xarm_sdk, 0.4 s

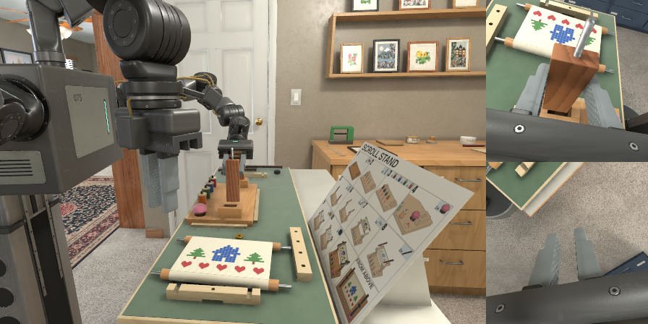R 400 -399 264, -1 0 -100, 79 -61 0, 18. L 503 29 180, -13 -86 -50, -99 15 1, 39. Base. Camera 490 -741 399, 5 97 -24, 100 -6 -1
right.set_servo_cartesian([400.5, -399.3, 263.8, -179.7, 0.5, 52.2])
right.set_gripper_position(138)
left.set_servo_cartesian([502.7, 28.8, 180.3, 179.3, -60.0, -97.8])
left.set_gripper_position(302)
base.move(0.0, 0.0, 0.0)

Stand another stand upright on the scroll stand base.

right.set_servo_cartesian([400.4, -399.2, 263.9, -179.7, 0.5, 52.2])
left.set_servo_cartesian([494.5, 30.8, 175.8, 179.3, -60.0, -97.8])
left.set_gripper_position(225)
